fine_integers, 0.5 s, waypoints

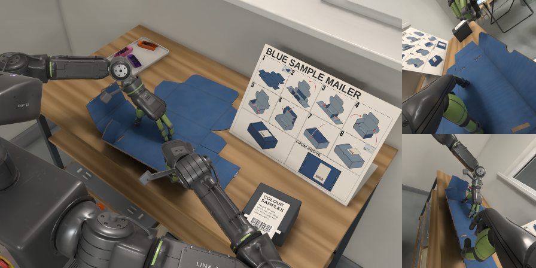R 365 -135 102, 13 22 -97, 66 71 25, 10, tips 16 29 107, 18 65 107, 6 44 72, -10 40 64, -21 39 58. L 519 36 20, 0 0 -100, -1 100 0, 96, tips 15 12 123, 24 -104 125, 6 -106 125, -10 -40 66, -21 -39 59. Base. Camera -202 -567 999, 59 35 -73, 51 -86 0
36475,-13542,10249,11163,28658,3968,1033,1633,2883,10734,1766,6466,10693,634,4365,7233,-980,4005,6428,-2110,3899,5796,51914,3631,1983,-232,31401,69,9600,1471,1186,12310,2376,-10399,12491,607,-10625,12545,-973,-4014,6594,-2095,-3943,5920,0,0,0

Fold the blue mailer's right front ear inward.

36669,-13556,4848,12180,28100,4204,2999,1594,1561,10674,1616,7882,10739,630,4311,7475,-986,4004,6568,-2140,3903,6029,51914,3706,696,-237,31382,58,9600,1475,1230,12244,2396,-10589,12467,614,-10595,12534,-979,-4007,6630,-2110,-3944,5868,-2,1,-1
